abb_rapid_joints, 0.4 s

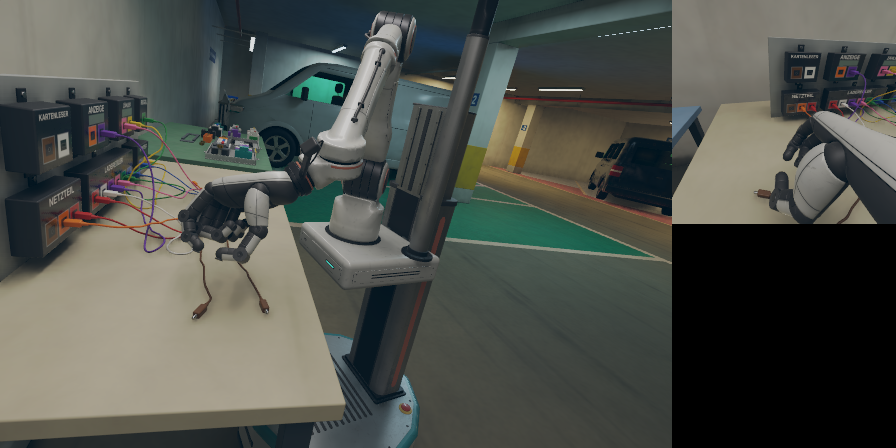R joints -46 1 134 -91 50 149, 529 272 934, 44 34 -83, 70 -71 8, 10, tips 24 44 155, 25 90 157, 9 62 105, -14 58 94, -30 55 85. Torso joints 448. Base. Camera 639 824 1210, -50 -81 -31, -86 47 18
MoveAbsJ [-46.4,1.0,133.6,-90.7,49.7,149.0], vmax, fine, tool0;
g_MoveTo 10.5;
Set_thumb [24.0,43.8,154.6];
Set_index [24.6,89.7,156.9];
Set_middle [9.2,61.6,105.3];
Set_ring [-14.0,57.5,93.8];
Set_little [-30.1,55.4,84.6];
Set_torso [447.6];
Set_base [0.0,0.0,0.0];

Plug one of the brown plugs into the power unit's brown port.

MoveAbsJ [-45.2,1.4,135.9,-91.8,38.5,152.3], vmax, fine, tool0;
g_MoveTo 10.2;
Set_thumb [24.1,43.8,154.5];
Set_index [24.2,89.7,156.8];
Set_middle [9.1,62.1,105.1];
Set_little [-29.6,55.5,84.7];
